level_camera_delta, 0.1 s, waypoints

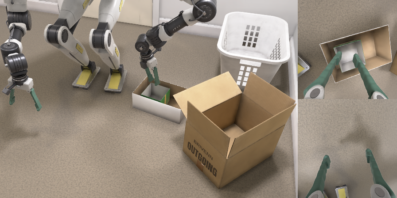R -599 984 1091, -12 99 2, -97 -12 19, 124. L 30 1025 1338, 23 97 2, 60 -12 -79, 40. Camera 1176, 0 66 76, 100 0 0

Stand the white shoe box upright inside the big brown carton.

R500499500500500500500 L535485502498533499500
